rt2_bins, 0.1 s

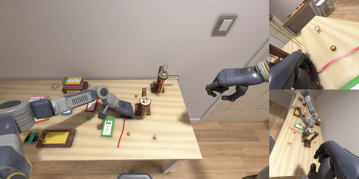R 379 -300 295, 0 1 -100, 42 91 1, 6, tips 18 32 106, 18 62 108, 7 43 74, -10 40 66, -21 39 60. L 454 49 -5, 0 -1 -100, 12 99 -1, 1, tips 17 -35 106, 18 -59 107, 7 -43 74, -10 -40 66, -22 -39 59. Base. Head 0 49. Camera 110 -2 656, 65 0 -76, 0 -100 0

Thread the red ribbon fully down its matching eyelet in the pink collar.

0 128 128 128 128 128 128 239 128 128 128 128 128 128 128 128 128 128 128 128 128 128 128 128 128 128 128 128 128 253 128 128 128 128 128 128 128 128 128 128 128 128 128 128 128 128 128 128 128 128
